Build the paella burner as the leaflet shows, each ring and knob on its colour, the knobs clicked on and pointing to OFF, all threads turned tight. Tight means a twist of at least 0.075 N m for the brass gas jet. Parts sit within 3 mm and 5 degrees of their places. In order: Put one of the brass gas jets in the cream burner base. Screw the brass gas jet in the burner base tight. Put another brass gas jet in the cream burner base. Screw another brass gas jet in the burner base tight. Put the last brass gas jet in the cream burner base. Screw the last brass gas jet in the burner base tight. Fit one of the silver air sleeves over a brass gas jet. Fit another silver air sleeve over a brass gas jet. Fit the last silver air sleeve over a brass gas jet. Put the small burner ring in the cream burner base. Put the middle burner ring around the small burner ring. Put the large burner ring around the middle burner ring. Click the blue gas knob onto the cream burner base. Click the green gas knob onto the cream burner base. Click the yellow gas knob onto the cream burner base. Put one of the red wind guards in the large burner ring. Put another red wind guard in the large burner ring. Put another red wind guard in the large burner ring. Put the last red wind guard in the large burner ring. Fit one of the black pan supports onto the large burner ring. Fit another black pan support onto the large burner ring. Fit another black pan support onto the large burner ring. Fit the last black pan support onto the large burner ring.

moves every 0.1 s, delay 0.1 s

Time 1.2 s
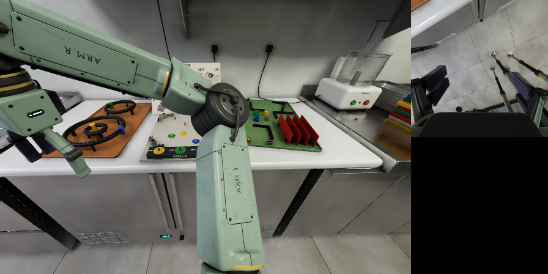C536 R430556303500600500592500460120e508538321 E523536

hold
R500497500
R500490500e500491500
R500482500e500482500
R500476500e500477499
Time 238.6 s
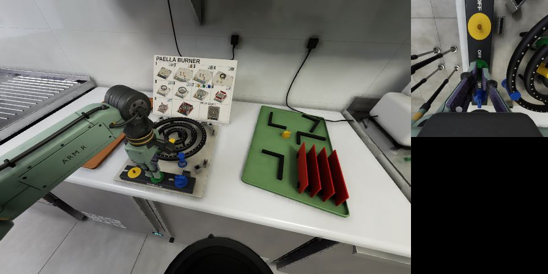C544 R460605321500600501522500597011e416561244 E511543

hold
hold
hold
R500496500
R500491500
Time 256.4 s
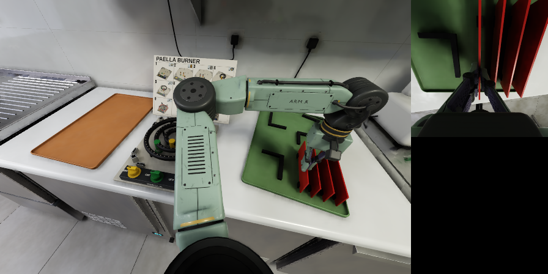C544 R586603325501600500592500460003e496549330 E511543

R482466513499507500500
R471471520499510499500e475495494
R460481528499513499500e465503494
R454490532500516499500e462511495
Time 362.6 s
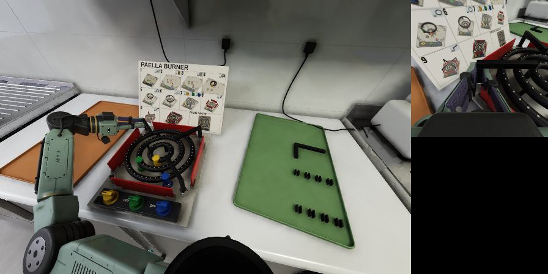C544 R431603380578538550554498416012e420604270 E511543

hold
hold
hold
R498499498
R495497497501502502500
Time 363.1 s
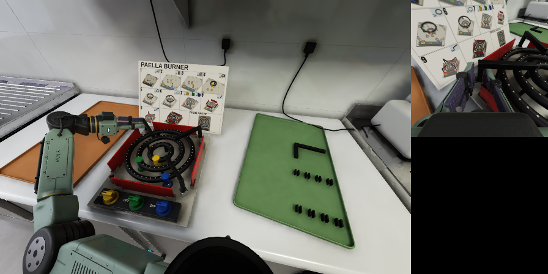C544 R431603380578538550554497416022e420604270 E511543

R492492495502507506503
R491489494502512511500
R492486494503518517500
R495483495505523522500
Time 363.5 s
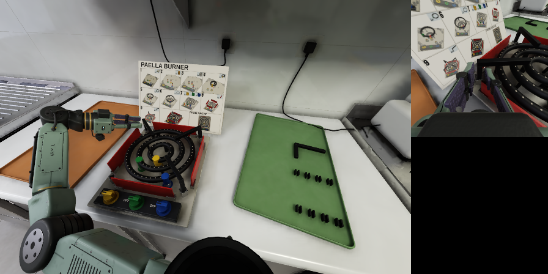C544 R428600377579543543546504411022e420598274 E511543

R498483497505526524500
R501485498505526524500e513452532
R506489499505526524500
R509491500505526525500
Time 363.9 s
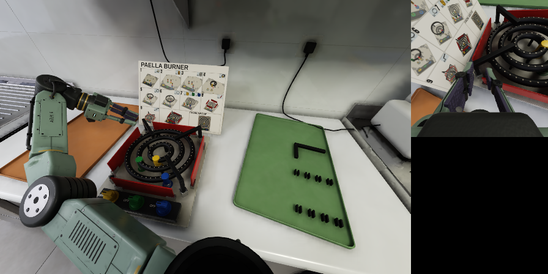C544 R427594376572566520508520402025e424579288 E511543

R511493502505525525500e510468512
R512493502505526525500e509462504
R512493501505526524500e508461499
R512494501505525523500e506468497
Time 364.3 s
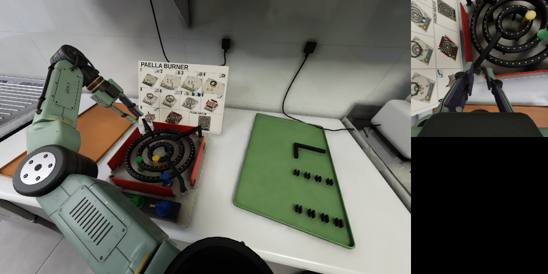C544 R431590376548588502463523410025e429565293 E511543

R512497501505525524500e504475495
R511501500505524523500e501483494
R510507501504520519500e499490493
R508512501503515514500
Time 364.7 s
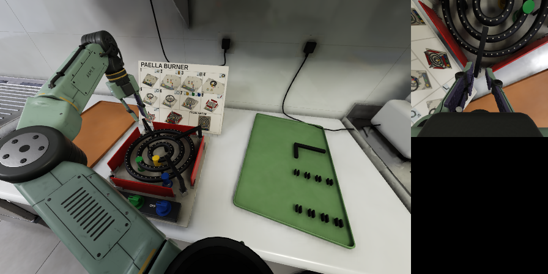C544 R436589376514599498427509433025e431554291 E511543

R504517501502509508500
R502518500501504503500
R500514500
R500509500500500500475
